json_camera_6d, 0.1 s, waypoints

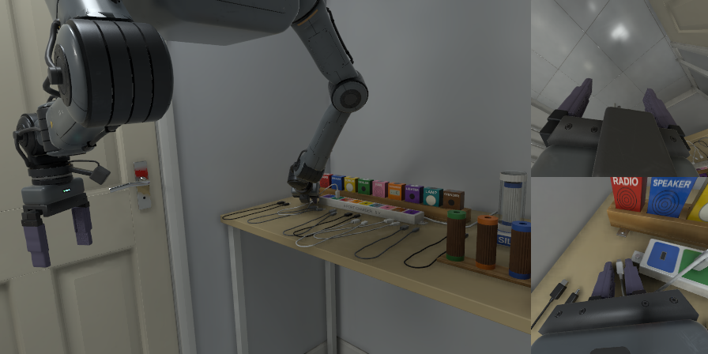R 173 84 1461, 30 41 86, 94 1 -33, 22. L -365 129 694, 6 98 18, 24 -19 95, 94. Base. Camera 375, -6 -98 -18
{"right": {"position": [0.173, 0.084, 1.461], "rotation": [0.145, -0.910, 0.389, 0.944, 0.010, -0.329], "gripper": 0.022}, "left": {"position": [-0.365, 0.129, 0.694], "rotation": [-0.968, 0.013, 0.250, 0.243, -0.189, 0.951], "gripper": 0.094}, "base": [0.000, 0.000, 0.000]}

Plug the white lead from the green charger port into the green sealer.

{"right": {"position": [0.173, 0.083, 1.461], "rotation": [0.141, -0.913, 0.384, 0.944, 0.006, -0.331], "gripper": 0.000}, "left": {"position": [-0.365, 0.129, 0.694], "rotation": [-0.968, 0.013, 0.250, 0.243, -0.189, 0.951], "gripper": 0.094}, "base": [0.000, 0.000, 0.000]}
